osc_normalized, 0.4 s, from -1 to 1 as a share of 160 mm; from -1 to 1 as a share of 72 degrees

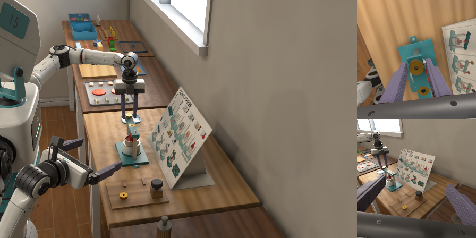R 346 -249 1255, 56 80 -23, 77 -60 -21, 128. L 473 440 1024, 0 0 -100, 100 3 0, 39. Base. Camera 368 -1322 1926, 16 87 -46, 99 -15 6

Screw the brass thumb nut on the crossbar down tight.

[0.000, 0.000, 0.000, 0.000, 0.000, 0.000, -1.00, 0.000, 0.000, 0.000, 0.000, 0.000, 0.000, 1.00, 0.000, 0.000, 0.000]
